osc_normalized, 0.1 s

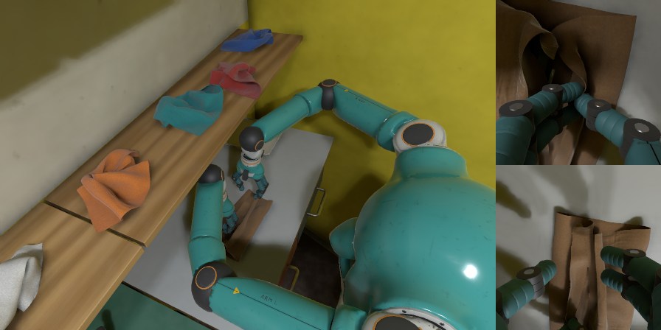R 489 -167 884, 10 1 -99, -99 0 -10, 40, tips 0 -29 146, 12 28 147, -12 28 146. L 514 -31 842, -6 0 -100, 100 1 -6, 0, tips 0 5 146, 12 -4 147, -12 -4 148. Base. Camera 173 393 1659, 34 -61 -71, -91 -42 -7

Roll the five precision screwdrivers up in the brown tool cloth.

[0.000, 0.000, 0.000, 0.000, 0.000, 0.000, 0.37, 0.000, 0.000, 0.000, 0.000, 0.000, 0.000, 0.000, 0.000, 0.000, 0.000, 0.000, 0.000, 0.000, 0.000, 0.000, 1.00, 0.000, 0.000, 0.000, 0.000, 0.000, 0.000, 0.000, 0.000, 0.000, 0.000, 0.000, 0.000]
